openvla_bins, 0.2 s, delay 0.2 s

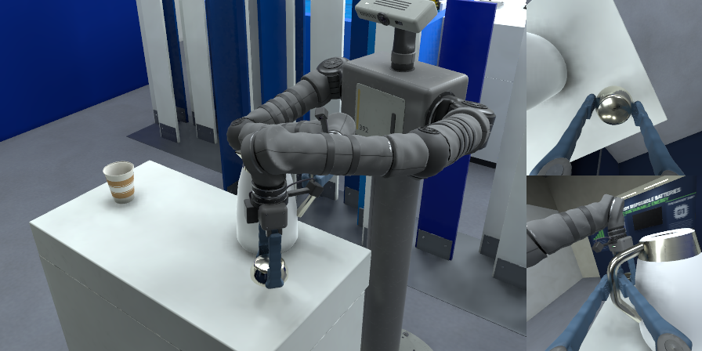R 106 12 1145, -33 49 -81, -94 -8 34, 9. L 12 178 1046, 1 88 48, 21 47 -86, 73. Camera 749, -4 -87 -50

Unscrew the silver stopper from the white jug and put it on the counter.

128 128 128 128 128 128 0 128 135 132 128 128 128 131
